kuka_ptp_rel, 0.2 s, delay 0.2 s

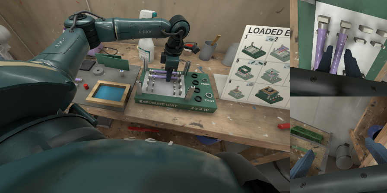R joints 100 92 -79 131 -77 106 -110, 290 -366 162, 1 -1 -100, 49 87 0, 110. L joints 90 43 -89 94 -90 90 -12, 494 203 70, 0 0 -100, -89 -45 0, 25. Torso joints 382. Base. Head 36 50. Camera 92 45 426, 52 38 -77, 59 -81 0

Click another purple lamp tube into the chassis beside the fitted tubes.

R: PTP_REL {A1 0.24, A2 -0.18, A3 0.24, A4 -0.17, A5 0.32, A6 0.39, A7 0.09}
L: PTP_REL {A1 2.50, A2 5.55, A3 -0.18, A4 4.55, A5 2.02, A6 1.43, A7 -0.89}
L: GRIP(32.4)
SET_torso({t1 -2.3})
